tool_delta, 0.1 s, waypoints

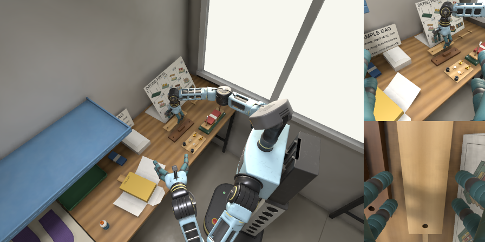R -62 1182 969, 0 100 0, -79 1 61, 67, tips 19 -42 131, 19 41 131, -19 41 131, -19 -41 131. L -55 828 431, -22 32 92, 97 1 23, 112, tips 19 66 131, 19 -66 131, -19 -66 131, -19 66 131. Base. Camera 1231, -1 78 62, 100 1 0

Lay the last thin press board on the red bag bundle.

R500500503499500500501t500500500i500501500m500501500r500499500 L500500500 B500501500
